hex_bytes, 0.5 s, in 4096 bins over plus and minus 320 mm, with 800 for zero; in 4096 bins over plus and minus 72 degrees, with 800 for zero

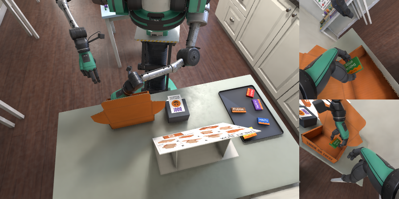R -311 703 579, 0 100 -2, 28 -2 -96, 62, tips 15 8 125, 23 85 126, 6 86 125, -10 40 66, -22 39 60. L -187 804 461, 1 100 0, 98 -1 22, 43, tips 15 -14 125, 24 -72 126, 7 -73 125, -10 -43 56, -22 -41 51. Base. Camera 927, -3 86 52, 100 4 0

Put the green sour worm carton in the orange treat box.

8008008008008008005A98008008008008008008008008008008008008008008007F88049138017F7806B33800800800800800800800800800800800800800800800800800800
